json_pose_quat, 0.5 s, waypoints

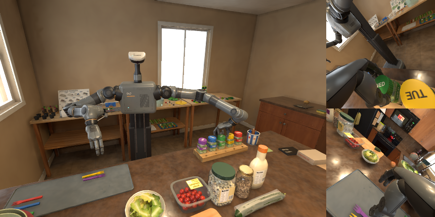R 519 -216 204, 1 1 -100, 94 35 1, 70, tips 17 3 124, 27 90 125, 6 90 125, -13 40 67. L 326 615 128, 1 -1 -100, 51 86 0, 49, tips 18 -12 124, 26 -78 125, 6 -78 124, -14 -43 56. Base. Camera 1322 37 701, -94 12 -32, 13 99 1
{"right": {"position": [0.519, -0.216, 0.204], "rotation": [0.001, 0.569, 0.822, 0.006], "gripper": 0.070, "thumb": [0.017, 0.003, 0.124], "index": [0.027, 0.090, 0.125], "middle": [0.006, 0.090, 0.125], "ring": [-0.013, 0.040, 0.067]}, "left": {"position": [0.326, 0.615, 0.128], "rotation": [0.009, 0.266, 0.964, -0.004], "gripper": 0.049, "thumb": [0.018, -0.012, 0.124], "index": [0.026, -0.078, 0.125], "middle": [0.006, -0.078, 0.124], "ring": [-0.014, -0.043, 0.056]}, "base": [0.000, 0.000, 0.000]}

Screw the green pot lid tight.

{"right": {"position": [0.520, -0.216, 0.204], "rotation": [0.000, 0.569, 0.822, 0.006], "index": [0.028, 0.089, 0.125], "middle": [0.006, 0.091, 0.125]}, "left": {"position": [0.328, 0.616, 0.126], "rotation": [0.004, 0.521, 0.853, -0.004], "gripper": 0.035, "thumb": [0.017, -0.035, 0.120], "index": [0.025, -0.067, 0.123], "middle": [0.006, -0.067, 0.122], "ring": [-0.013, -0.042, 0.057]}}
